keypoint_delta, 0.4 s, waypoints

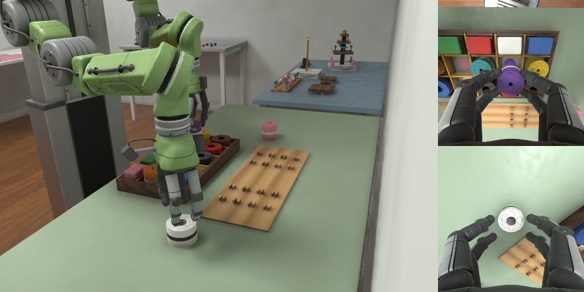R -86 365 604, 0 100 0, -37 0 93, 54, tips 18 -35 147, 18 35 147, -18 35 147, -18 -35 147. L -85 335 994, 1 100 0, 42 0 91, 29, tips 19 22 146, 18 -23 146, -18 -23 146, -18 22 146. Base. Camera 439, -1 38 93, 100 3 0

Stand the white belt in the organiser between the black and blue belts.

R500500500502500496499500504t500500500i500500500m500501500r500499500 L495502499490500488504500514t500487496i500519494m500519494r500480493 B500500500
